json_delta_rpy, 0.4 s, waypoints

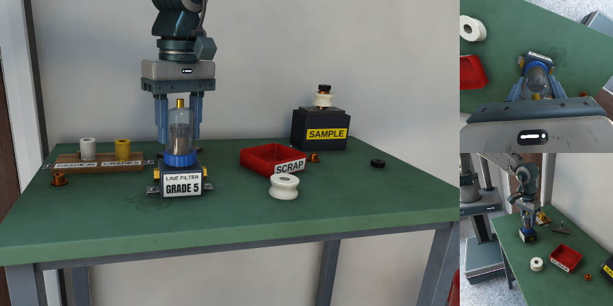R 591 296 103, 0 1 -100, -86 -51 0, 48. Camera 605 -290 266, 12 94 -32, 99 -11 5

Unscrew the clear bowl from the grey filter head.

{"arm": {"position": {"x": -2.1, "y": -3.3, "z": 0.9}, "rotation": {"roll": 0.0, "pitch": 0.0, "yaw": 53.3}, "grip": 0.35}}
